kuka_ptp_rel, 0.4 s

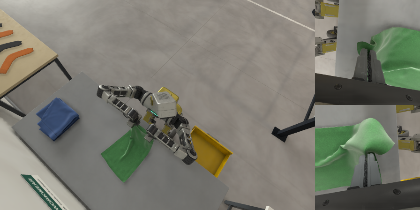R joints 127 28 -86 117 131 -94 2, 270 -60 984, -3 0 -100, -100 1 3, 3. L joints 124 37 -83 121 130 -99 -3, 272 105 984, -3 0 -100, 100 -2 -3, 4. Torso joints 240. Base. Camera 532 267 2217, -37 -21 -91, -61 79 6

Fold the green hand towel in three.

R: PTP_REL {A1 -4.46, A2 0.53, A3 -2.09, A4 6.23, A5 -1.78, A6 5.20, A7 3.19}
R: GRIP(0.0)
L: PTP_REL {A1 -3.46, A2 1.12, A3 -3.31, A4 6.65, A5 -1.61, A6 5.51, A7 2.53}
L: GRIP(0.0)
